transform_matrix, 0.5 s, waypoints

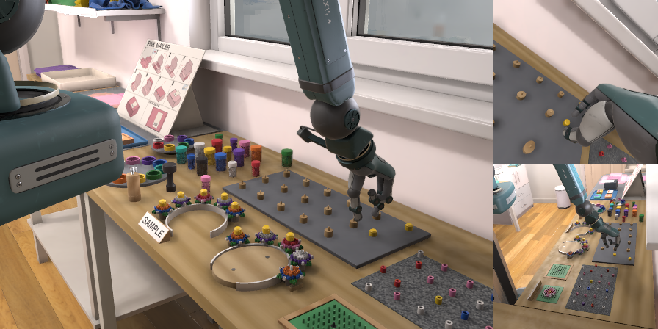R 617 -178 808, 3 8 -100, 90 -44 -1, 13, tips 15 27 124, 15 67 125, 6 44 74. Camera -199 -489 1207, 77 55 -34, 58 -82 -1
matrix: 0.440 0.897 0.033 0.617 0.894 -0.441 0.079 -0.178 0.085 -0.005 -0.996 0.808; gripper: 0.013; thumb: 0.015 0.027 0.124; index: 0.015 0.067 0.125; middle: 0.006 0.044 0.074

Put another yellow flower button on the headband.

matrix: 0.469 0.882 0.049 0.630 0.877 -0.471 0.091 -0.189 0.103 0.001 -0.995 0.790; index: 0.015 0.066 0.125
